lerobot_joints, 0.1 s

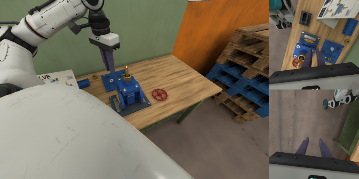R joints -8 125 0 72 125 -92 9, 382 -588 1128, 0 0 -100, 40 92 0, 45. L joints 104 82 -80 119 103 -111 43, 339 387 1059, 0 2 -100, -6 100 2, 17. Torso joints 366. Base. Head 40 49. Camera 130 50 1332, 50 43 -75, 64 -76 0
{"right_j1.pos": -8.3, "right_j2.pos": 124.7, "right_j3.pos": 0.4, "right_j4.pos": 71.8, "right_j5.pos": 125.3, "right_j6.pos": -92.3, "right_j7.pos": 9.0, "right_grip.pos": 35, "left_j1.pos": 104.2, "left_j2.pos": 82.0, "left_j3.pos": -79.7, "left_j4.pos": 119.0, "left_j5.pos": 103.0, "left_j6.pos": -110.7, "left_j7.pos": 42.9, "left_grip.pos": 14, "t1.pos": 365.9, "forward.pos": 0.0, "left.pos": 0.0, "turn_left.pos": 0.0, "pan.pos": 40.1, "tilt.pos": 48.7}

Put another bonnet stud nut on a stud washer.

{"right_j1.pos": -8.3, "right_j2.pos": 124.7, "right_j3.pos": 0.5, "right_j4.pos": 71.7, "right_j5.pos": 125.4, "right_j6.pos": -92.4, "right_j7.pos": 8.9, "right_grip.pos": 35, "left_j1.pos": 108.2, "left_j2.pos": 75.6, "left_j3.pos": -81.1, "left_j4.pos": 122.1, "left_j5.pos": 108.7, "left_j6.pos": -110.1, "left_j7.pos": 62.7, "left_grip.pos": 9, "t1.pos": 364.2, "forward.pos": 0.0, "left.pos": 0.0, "turn_left.pos": 0.0, "pan.pos": 40.1, "tilt.pos": 48.7}
